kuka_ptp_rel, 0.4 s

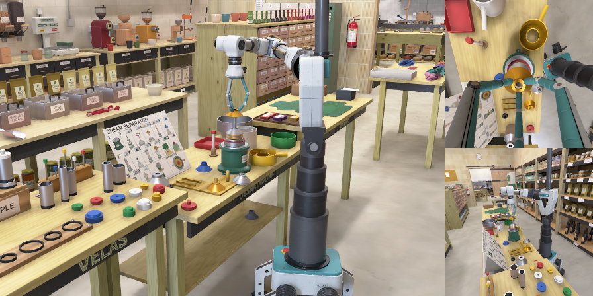R joints 106 70 -92 128 -80 95 114, 349 -238 293, 0 0 -100, -57 82 0, 28, tips 0 -21 199, 17 9 199, -18 10 199. Torso joints 343. Base. Camera 128 1944 773, 12 -95 -29, -99 -13 0

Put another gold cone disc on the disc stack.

PTP_REL {A1 -3.98, A2 0.60, A3 -1.90, A4 1.10, A5 -4.59, A6 -3.57, A7 0.12}
GRIP(13.0)
